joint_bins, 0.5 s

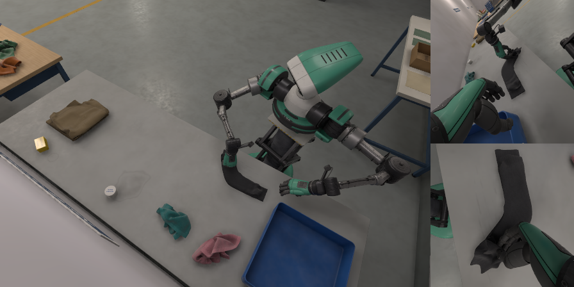R joints 74 30 -73 96 70 -98 1, 442 -100 43, -32 -55 -77, 39 67 -63, 1, tips 16 41 122, 21 57 124, 4 58 124, -13 53 122, -27 56 109. L joints 117 89 -104 119 116 -65 -41, 408 273 173, 1 0 -100, -39 92 0, 52, tips 15 -13 124, 21 -81 125, 4 -81 125, -13 -81 121, -27 -83 109. Torso joints 240. Base. Camera 991 308 1161, -41 -40 -82, -75 66 5

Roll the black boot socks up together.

89 185 160 185 123 194 119 0 128 128 128 128 128 128 128 128 128 128 128 128 128 128 128 127 128 128 128 128 129 128 138 128 128 128 128 128 128 128 128 128 128 128 128 128 128 128 129 128 128 128
